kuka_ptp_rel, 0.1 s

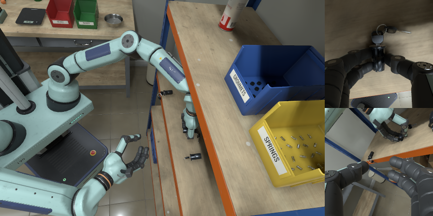R joints -15 42 -1 92 52 70 -3, 615 158 132, -3 97 -25, 63 -17 -75, 39, tips 0 -31 176, 15 30 178, -15 30 178. L joints 27 45 39 64 -81 94 113, 724 410 24, 11 9 -99, 62 -78 0, 20, tips 0 21 176, 15 -21 178, -15 -23 177. Torso joints 447. Camera 779 -73 810, -24 52 -82, 80 59 14

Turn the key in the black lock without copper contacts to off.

R: GRIP(37.6)
R: SET_thumb({thumb_x 0.0, thumb_y 1.8, thumb_z 0.0})
R: SET_index({index_x 0.0, index_y -1.1, index_z 0.0})
R: SET_middle({middle_x 0.0, middle_y -1.6, middle_z 0.0})
L: PTP_REL {A1 0.02, A2 -0.11, A3 0.02, A4 0.08, A5 0.03, A6 0.04, A7 0.00}
L: GRIP(5.7)
